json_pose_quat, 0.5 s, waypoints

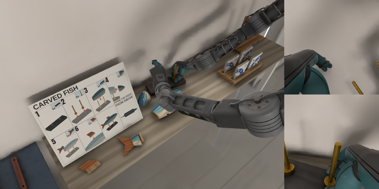R 538 -190 839, 36 22 -91, 53 -85 1, 27, tips 14 26 124, 24 68 125, 7 69 124, -10 42 56. L 627 -49 976, 25 -67 -70, -25 66 -71, 96, tips 15 12 123, 24 -106 124, 6 -106 125, -10 -40 66. Base. Camera 588 732 1716, 9 -66 -75, -99 -14 0
{"right": {"position": [0.538, -0.190, 0.839], "rotation": [0.056, -0.939, -0.270, -0.206], "gripper": 0.027, "thumb": [0.014, 0.026, 0.124], "index": [0.024, 0.068, 0.125], "middle": [0.007, 0.069, 0.124], "ring": [-0.010, 0.042, 0.056]}, "left": {"position": [0.627, -0.049, 0.976], "rotation": [0.069, -0.164, 0.909, -0.378], "gripper": 0.096, "thumb": [0.015, 0.012, 0.123], "index": [0.024, -0.106, 0.124], "middle": [0.006, -0.106, 0.125], "ring": [-0.010, -0.040, 0.066]}, "base": [0.000, 0.000, 0.000]}

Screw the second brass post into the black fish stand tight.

{"right": {"position": [0.540, -0.190, 0.840], "rotation": [0.138, -0.743, -0.635, -0.164], "gripper": 0.022, "thumb": [0.015, 0.026, 0.124], "index": [0.023, 0.063, 0.125], "middle": [0.007, 0.063, 0.125], "ring": [-0.010, 0.040, 0.066]}, "left": {"position": [0.628, -0.049, 0.976], "middle": [0.006, -0.107, 0.125]}}
